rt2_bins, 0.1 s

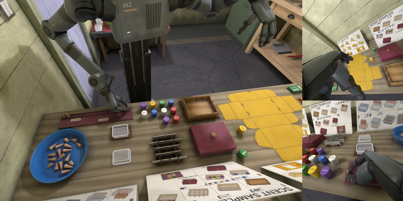R 274 -178 859, 8 68 -73, 93 -30 -18, 1, tips 17 33 124, 24 57 125, 6 44 70, -13 41 62. L 371 420 1226, 1 0 -100, -98 -17 -1, 96, tips 17 13 122, 29 -106 123, 6 -107 125, -18 -107 121. Base. Camera 796 -207 1551, -59 21 -78, 35 94 -1

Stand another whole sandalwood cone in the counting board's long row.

0 127 129 126 127 127 128 254 128 128 128 128 128 128 128 128 128 128 128 128 128 128 128 128 128 128 0 128 128 128 128 128 128 128 128 128 128 128 128 128 128 128
